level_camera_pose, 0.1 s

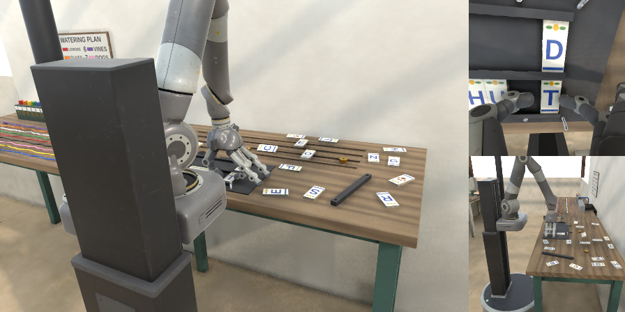R -51 512 1056, 6 100 -3, 88 -7 -47, 42, tips 0 -34 158, 30 125 157, 0 31 160, -30 124 158. Base. Camera 1382, -2 38 92, 100 6 0
R487628514506600497588493453042t500500500i500500500m500500500r500500500 B500500500

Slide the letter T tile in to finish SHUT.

R487628514506600496588493453042r500501499
